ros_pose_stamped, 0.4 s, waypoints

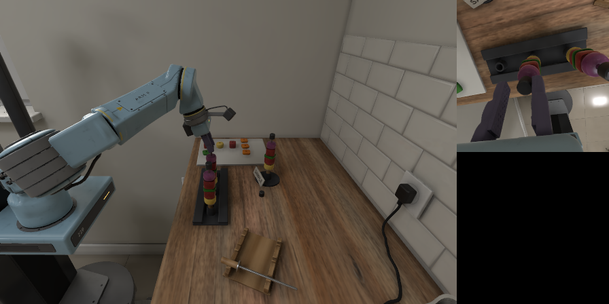R 617 15 185, 34 0 -94, 1 -100 0, 29. Camera 668 -561 503, 0 87 -50, 100 0 1
pose: {position: {x: 0.6170, y: 0.0150, z: 0.1850}, orientation: {x: 0.985, y: 0.003, z: 0.171, w: 0.001}}
gripper: {position: 0.0289}

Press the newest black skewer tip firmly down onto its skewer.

pose: {position: {x: 0.6172, y: 0.0149, z: 0.1850}, orientation: {x: 0.985, y: 0.003, z: 0.171, w: 0.001}}
gripper: {position: 0.0000}
